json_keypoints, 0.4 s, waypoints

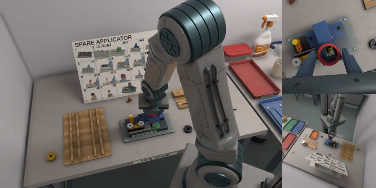R 340 -203 934, 13 -28 -95, -91 -41 0, 51. Base. Camera 102 371 1677, 31 -62 -72, -90 -43 -2
{"arm": {"points": [324.3, -169.2, 1048.1, 372.2, -188.4, 934.0, 307.1, -217.8, 934.0]}, "base": [0.0, 0.0, 0.000]}

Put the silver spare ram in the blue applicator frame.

{"arm": {"points": [312.4, -192.9, 1086.7, 356.6, -209.8, 971.4, 295.2, -237.5, 971.6]}, "base": [0.1, 0.0, 0.000]}
